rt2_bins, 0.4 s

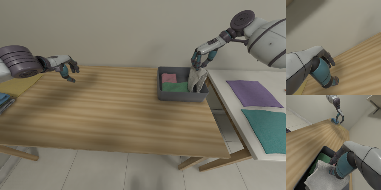R 768 -335 1020, 1 3 -100, 5 100 3, 4, tips 21 39 153, 34 63 155, 5 64 156. L 698 388 1014, 26 0 -97, -97 -4 -26, 44, tips 21 -26 153, 30 -90 154, 6 -91 154. Base. Head 0 49. Camera 212 0 1395, 66 0 -75, 0 -100 0

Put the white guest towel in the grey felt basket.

0 128 144 113 131 128 128 255 128 128 128 128 128 128 128 128 128 128 128 128 128 128 128 159 128 128 128 128 128 128 128 128 128 128 128 128 128 128
